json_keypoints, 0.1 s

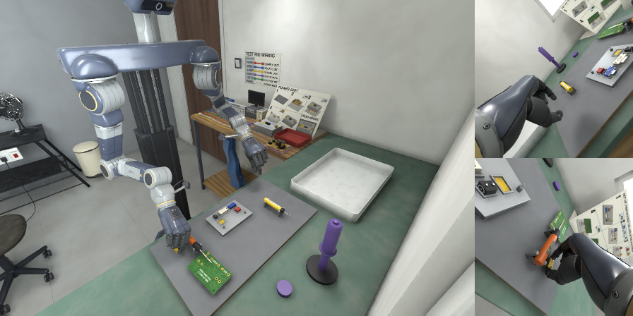R 430 -215 28, 9 -34 -94, 99 15 4, 10, tips 14 27 125, 16 60 126, 7 44 69, -10 41 61, -22 40 55. L 401 200 116, 38 -1 -92, -87 34 -36, 15, tips 15 -26 124, 15 -68 126, 6 -44 74, -10 -40 66, -21 -39 59. Base. Camera 897 -364 631, -63 58 -52, 68 73 -2
{"right": {"points": [419.6, -173.8, 140.3, 415.3, -216.9, 27.5, 445.1, -212.3, 28.6], "thumb": [14.4, 26.9, 124.7], "index": [15.9, 60.2, 126.2], "middle": [6.8, 43.8, 69.2], "ring": [-9.5, 41.1, 61.4], "little": [-21.5, 40.1, 55.5]}, "left": {"points": [354.5, 200.8, 227.0, 385.5, 205.5, 109.9, 415.5, 193.6, 122.5], "thumb": [14.9, -26.2, 124.4], "index": [14.8, -68.0, 126.0], "middle": [6.2, -43.8, 74.1], "ring": [-9.9, -39.9, 65.7], "little": [-21.1, -39.2, 59.4]}, "base": [0.0, 0.0, 0.000]}

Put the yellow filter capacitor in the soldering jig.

{"right": {"points": [419.4, -173.6, 142.9, 420.2, -216.0, 30.2, 439.9, -213.0, 31.0], "thumb": [15.4, 32.9, 123.0], "index": [16.5, 55.5, 125.0], "middle": [6.7, 43.7, 68.9], "ring": [-9.6, 41.2, 61.1], "little": [-21.3, 40.3, 55.2]}, "left": {"points": [354.8, 200.7, 226.9, 385.8, 205.4, 109.8, 415.7, 193.5, 122.4], "thumb": [14.8, -25.9, 124.4], "index": [14.5, -66.8, 125.9], "middle": [6.0, -44.2, 73.5], "ring": [-9.9, -39.9, 65.5], "little": [-21.4, -39.6, 59.2]}}
